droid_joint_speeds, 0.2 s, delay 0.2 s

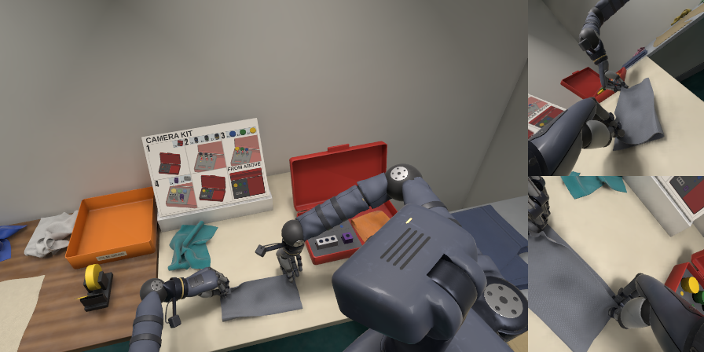R joints 99 14 -119 95 84 -61 85, 483 -8 29, -43 1 -90, 90 -2 -43, 0, tips 15 42 124, 21 54 127, 3 48 125, -13 50 122, -28 52 109. L joints 37 47 -39 80 118 -72 -80, 520 201 30, 2 -44 -90, -5 90 -44, 0, tips 13 -59 118, 21 -45 123, 4 -52 126, -13 -50 122, -28 -51 109. Torso joints 648. Base. Camera -77 249 977, 72 -26 -64, -39 -92 -7

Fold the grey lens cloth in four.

[0.00, 0.00, 0.00, 0.00, 0.00, 0.00, 0.00, 0.88, 0.000, -0.006, 0.001, -0.002, 0.005, -0.001, 0.002, 0.007, 0.003, 0.000, 0.005, -0.002, 0.000, 0.007, 0.000, 0.00, 0.00, 0.00, 0.00, 0.00, 0.00, 0.00, 0.80, 0.007, 0.046, 0.004, -0.003, -0.030, -0.002, -0.003, -0.001, -0.005, 0.000, -0.009, 0.002, 0.000, -0.010, 0.000, 0.000, 0.000, 0.000, 0.00]
